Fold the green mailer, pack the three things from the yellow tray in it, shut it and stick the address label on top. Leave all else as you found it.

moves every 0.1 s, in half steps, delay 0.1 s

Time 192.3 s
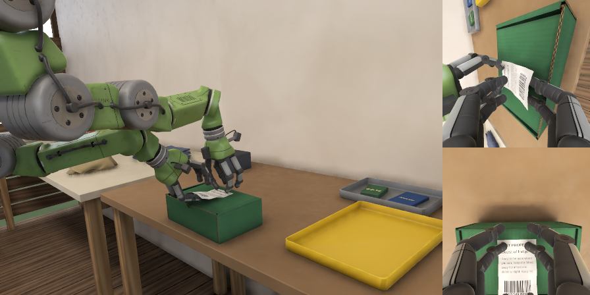C510 R498572497515598513564500423036t518474647i518526647m482522646r482475646e452505421 L478568479556569546447572456036t518529646i518476646m482474646r482527646e367531449

Rm500506502 L473500479t500496500i500507499m500507499r500496499
Rm500506502r500496502 L472498476t500481497i500521493m500521493r500476494
Rm500507502r500495502 L472496476t500470492i500534484m500534484r500461486
Rm500507502 L470494474t500503502i500492502m500492502r500504502
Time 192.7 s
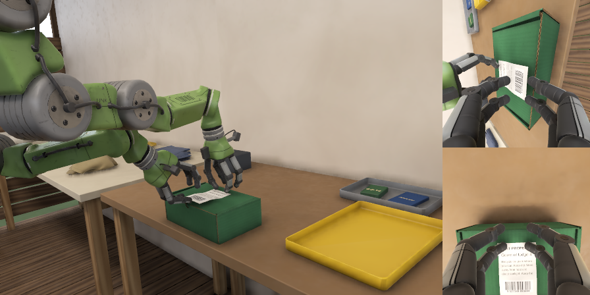C510 R498572496515598514564501423036t518474647i518526647m482522646r482475647e452505421 L472567474556569546447572456017t519521644i518488643m482487642r482517643e362531448

Rm500508502 L472494475t500507504i500485506m500485506r500511506
Rm500509502 L484496484t500513505i500477508m500480507r500518507
Rr500494502 Lr500508502
Rm500510502 L502500501
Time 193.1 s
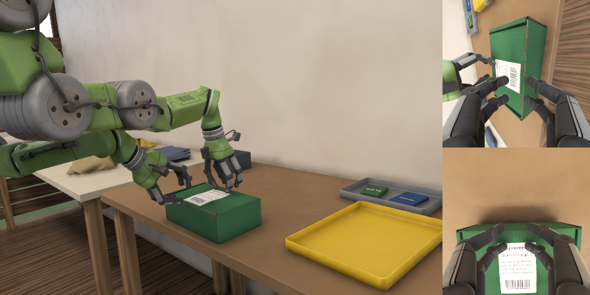C510 R498572497515598514564501423036t518474647i518526647m482523646r482475647e452505421 L467566470556569546447572456031t519525646i518478646m482477646r482523646e357530449

Rr500493502
Rm500511502
Rm500512502
Rr500492502 L502502501
Rm500512502 L504504501
Rm500512502
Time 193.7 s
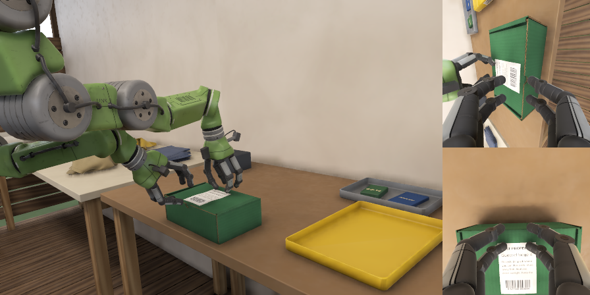C510 R498572497515598514564501423036t518474647i518526647m482524646r482475646e452506421 L467567470556569546447572456036t519526647i518474647m482474647r482526646e357530449

Rr500492502
Rm500512503 L502500501
Rr500491502
R499516491497500501500 L488496505
R491502489492498506500 L458484512503500499500
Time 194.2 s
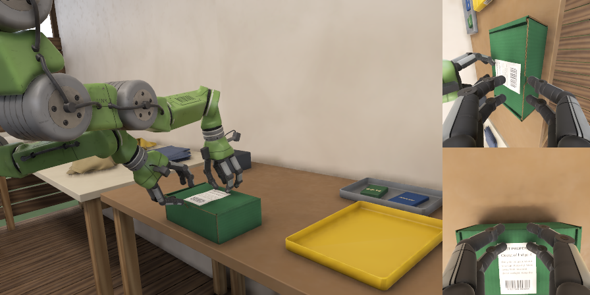C510 R498572496515598513564501423036t518474647i518526647m482526646r482475646e452506421 L468567471556569546447572456036t519526647i518474647m482474647r482526646e357530449

R479492481487498515500r500492502 L433472519506500495500
R463490470481500521500m500508502e507486511 L420466521506500495500e415490505
R460496466481500521500m500500501r500503499 L416466520504498495500
R472512475m500492499r500507499 L417466518504498495500
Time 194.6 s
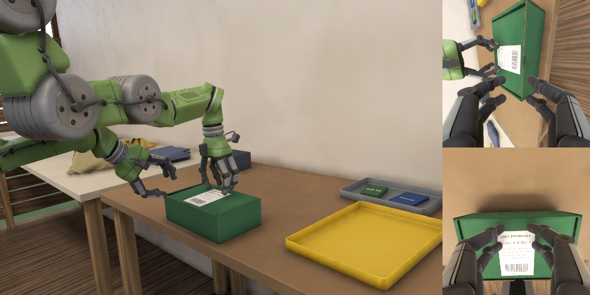C510 R493572492504600503564500424036t518474647i518526647m482536649r482466648e453503422 L454561475557567548449575457036t519526647i518474647m482474647r482526646e344528450

R489520488496500505500m500490498r500507499 L430472516506498495500
R496520492 L462486509
R497510495m500495498
R496492492m500495499
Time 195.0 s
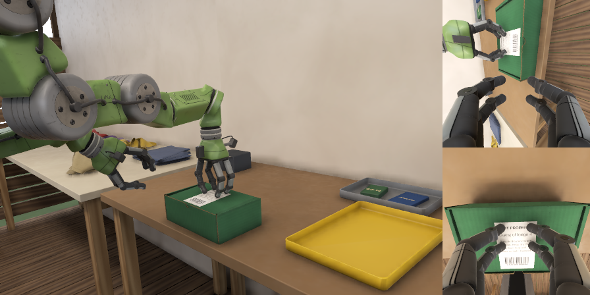C510 R490573490501600500565500424035t518474646i518526646m482529647r482473647e453503423 L442556478559564550451577459036t519526647i518474647m482474647r482526646e329524450

R479478481
R449476457m500499500e462518448
R433492441m500501500e453526435
R450512453
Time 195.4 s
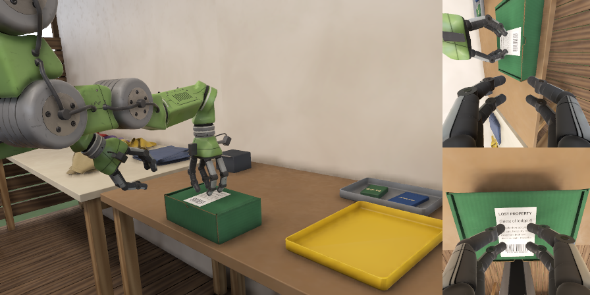C510 R484571484500600500565500424036t518474646i518526647m482525646r482474647e449504417 L443557478558564550451577459036t519526647i518474647m482474647r482526646e329524450

R478522478
R495526494 Le504552499
R502520501
R500514500
